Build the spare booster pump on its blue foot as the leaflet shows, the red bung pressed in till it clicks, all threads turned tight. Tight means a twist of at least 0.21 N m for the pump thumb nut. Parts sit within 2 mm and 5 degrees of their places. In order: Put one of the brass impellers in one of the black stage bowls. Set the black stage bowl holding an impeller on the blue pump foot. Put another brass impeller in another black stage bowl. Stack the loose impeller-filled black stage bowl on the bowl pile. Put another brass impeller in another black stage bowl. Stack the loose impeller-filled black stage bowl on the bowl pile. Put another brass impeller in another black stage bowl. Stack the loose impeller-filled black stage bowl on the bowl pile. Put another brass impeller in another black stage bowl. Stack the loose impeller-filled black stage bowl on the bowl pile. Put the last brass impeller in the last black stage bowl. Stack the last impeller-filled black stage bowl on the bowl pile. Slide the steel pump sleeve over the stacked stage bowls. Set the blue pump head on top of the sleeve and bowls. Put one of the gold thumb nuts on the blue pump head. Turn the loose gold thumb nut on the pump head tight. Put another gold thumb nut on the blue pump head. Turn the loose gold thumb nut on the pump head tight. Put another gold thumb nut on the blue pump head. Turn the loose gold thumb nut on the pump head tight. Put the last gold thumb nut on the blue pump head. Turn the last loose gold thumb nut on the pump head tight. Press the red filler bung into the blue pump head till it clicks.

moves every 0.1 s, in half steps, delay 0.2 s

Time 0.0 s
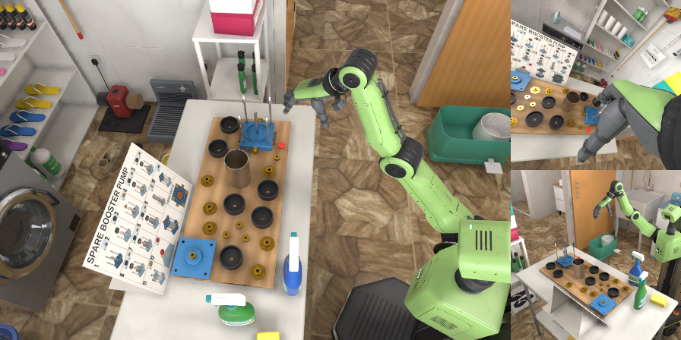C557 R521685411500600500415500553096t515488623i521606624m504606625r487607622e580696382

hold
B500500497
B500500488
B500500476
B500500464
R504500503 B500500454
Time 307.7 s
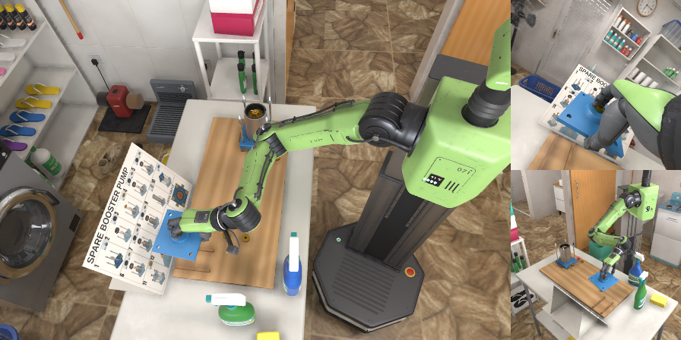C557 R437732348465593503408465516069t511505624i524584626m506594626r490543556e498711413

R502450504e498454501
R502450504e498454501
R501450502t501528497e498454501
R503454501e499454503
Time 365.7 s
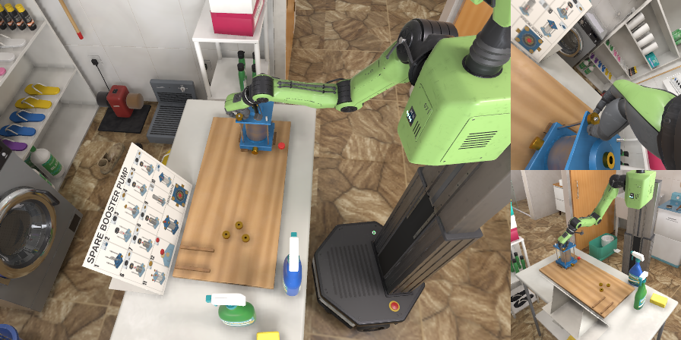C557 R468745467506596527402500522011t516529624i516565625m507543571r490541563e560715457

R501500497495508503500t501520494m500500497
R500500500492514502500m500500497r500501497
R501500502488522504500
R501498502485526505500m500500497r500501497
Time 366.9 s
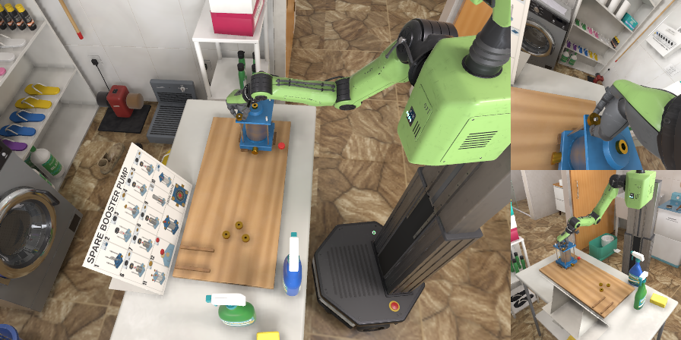C557 R468745467501600501421500562010t510529623i516564625m507544563r489543556e560714458

R505500502488522511500
R505500502491518509500t512521494
R505500502494512505500
Rt514520493
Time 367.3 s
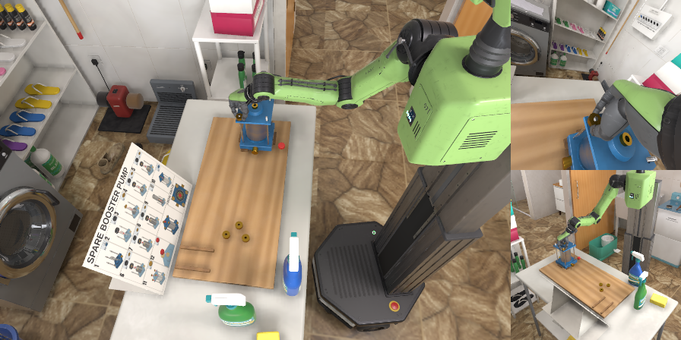C557 R468745467491599493433500574009t509530623i516564626m507545563r489544556e561714459

hold
R503500501500502500500
hold
Rt513520494i502479493
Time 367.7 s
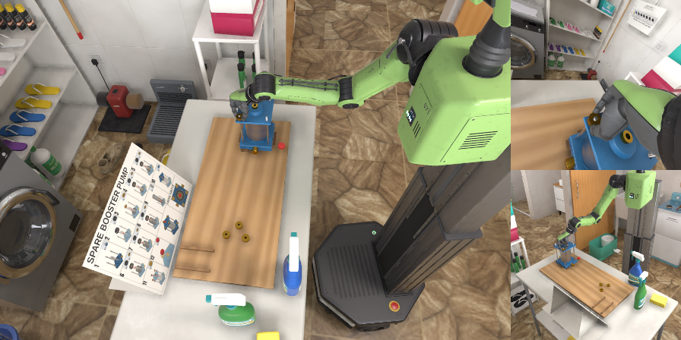C557 R468745467489599491436500576009t510530623i516564626m507545563r489544556e562714460

Rt507510498i500490497
Rt499500500i500501500
Rt500498500i500502500
Rt500497500i500503500
R503500501t501496500i500503500
Rt502494500i500505499m500499503r500499503
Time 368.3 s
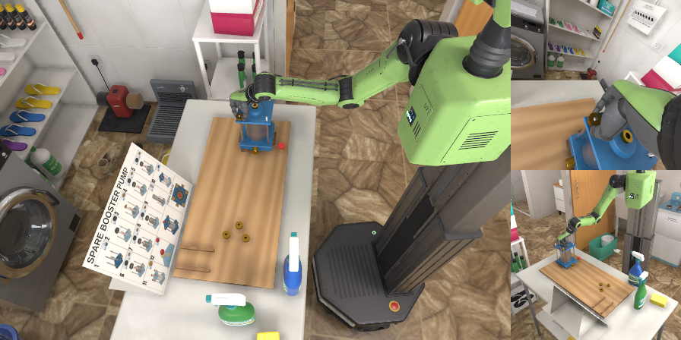C557 R468745467489599491436500577013t509528623i516567626m507545563r489544556e562714460

Rt504495501i500505500m500499507r500497506
Rt504497501i499505500m500498507r501497506
Rt504499501i499501500m500500506r500498506
Rm499500505r500499505
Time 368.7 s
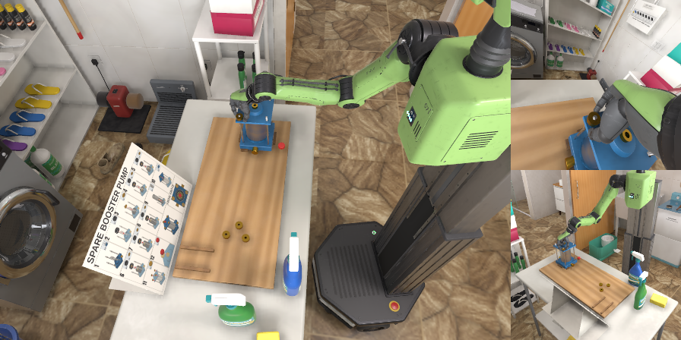C557 R469745467490599491436500577021t512522624i516573626m507543569r490541561e562714460

Rt503500500
Ri500499500r500500502
hold
hold
R500500500504494498500t500501500i500499500
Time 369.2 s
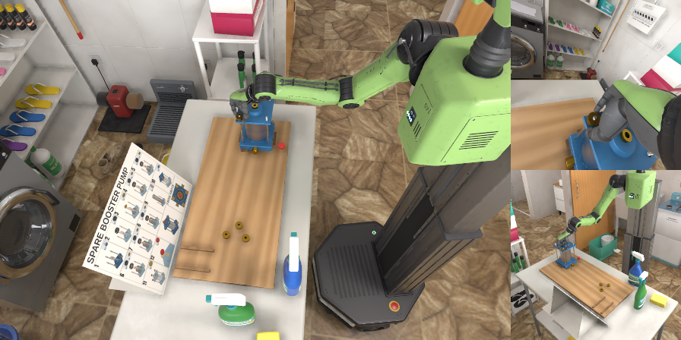C557 R469745467490599491436500577021t516522624i515572625m506543573r490540566e562714460

R499498498506488495500t499505499i500495499m500501499r500500499
R497498499510482488500t499500500i500499500m500501501r501500500
R496500497512478487500
R496500497513474487500r500500501
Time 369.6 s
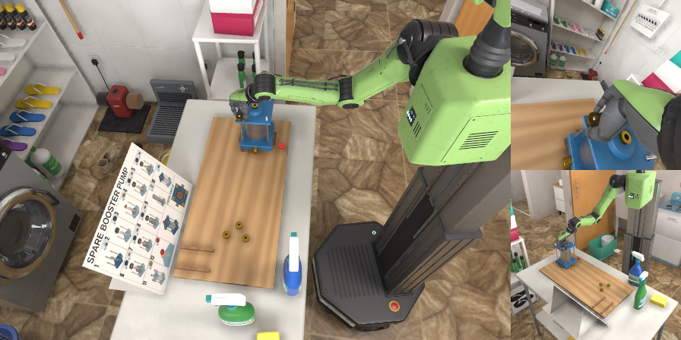C557 R469745467493600494432500573017t516524624i515570625m506543573r490540565e562714460

R498500496514470488500
R498500496515470490500
R500500496515470490500
R500500496515470490500
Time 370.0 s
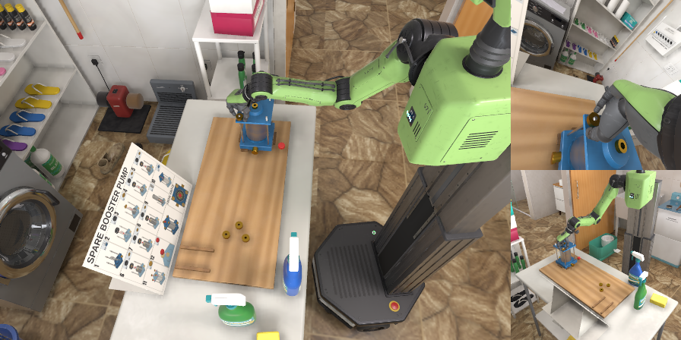C557 R469745467503600505417500555020t515522624i515572625m506544574r490540566e560714458

R500500496516470492500
R498500496514472493500
R500502496513476495500
R501502497510484497500
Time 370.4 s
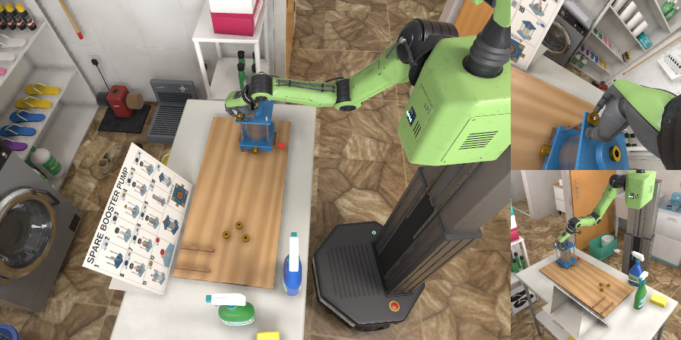C557 R469745467507598517408500538020t515522624i515572625m506544574r490540566e560714458

R501500497505490497500
R499500498502496499500
hold
hold
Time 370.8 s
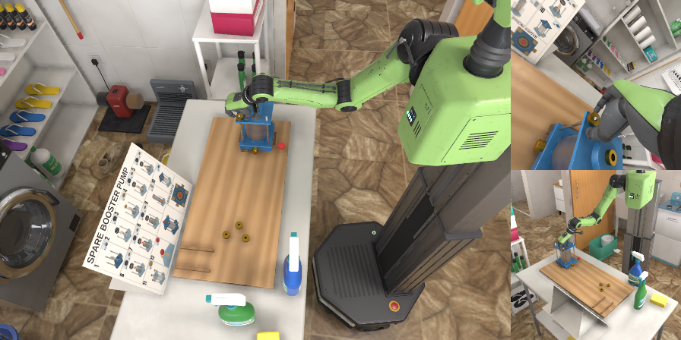C557 R469745467507597523404500527020t515522624i515572625m506544574r490540566e560714457

Rt500504500i500496500
Rt500512500i500488500
hold
Rt500504499i500495499m500500499r500500499
R501502502t501509497i502490496m500500497r500500497
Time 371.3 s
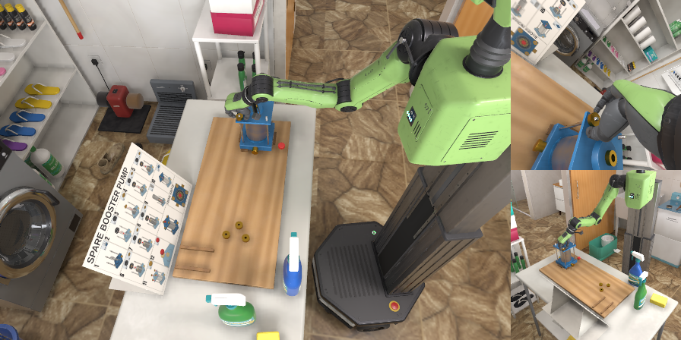C557 R468745467507597523404500528012t515528625i515567626m506544574r490540566e560714457

Rt502517494i503483493
Rt502518494i503482494m500500497r500500497
R500500500496506502500t502518494i503482494m500500497r500500497
R500500500495512503500t501518494i502481494m500500497
